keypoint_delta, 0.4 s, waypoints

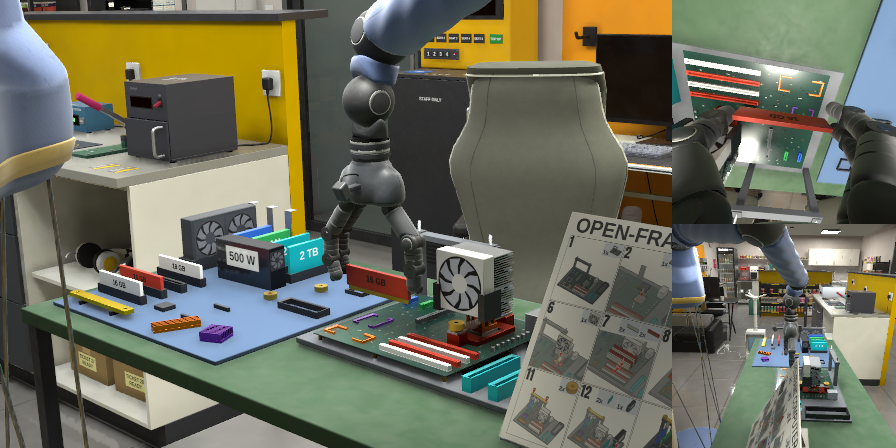R 40 450 1534, 0 100 0, -75 0 66, 124, tips 0 -76 176, 15 65 179, -15 74 177. Base. Camera 577, -1 24 97, 100 4 0

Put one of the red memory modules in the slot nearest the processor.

R569510435493499512511501488t500504501i500501500m500494501 B500500500
